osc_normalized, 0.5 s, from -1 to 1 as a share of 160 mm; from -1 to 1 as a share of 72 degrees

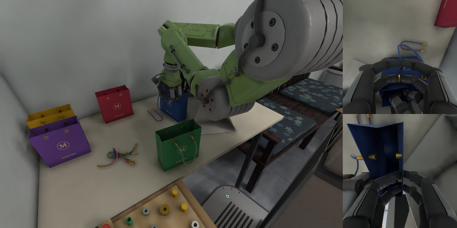R 464 -14 140, -31 0 -95, -4 -100 1, 0, tips 19 -2 145, 18 10 147, -18 11 146, -18 -1 145. L 467 63 127, 18 -1 -98, 98 -6 18, 0, tips 19 6 130, 18 -4 131, -18 -9 130, -18 9 129. Base. Camera -17 477 509, 60 -54 -59, -67 -74 -2

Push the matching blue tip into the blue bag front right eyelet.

[0.000, 0.000, 0.000, 0.000, 0.000, 0.000, 1.00, 0.000, 0.000, 0.000, 0.000, 0.000, 0.000, 0.000, 0.000, 0.000, 0.000, 0.000, 0.000, 0.000, 0.066, -0.003, 0.000, 0.000, 0.000, 1.00, -0.002, 0.017, 0.021, 0.000, -0.016, 0.033, 0.000, -0.019, 0.038, 0.000, 0.019, 0.031, 0.000, 0.000, 0.000]
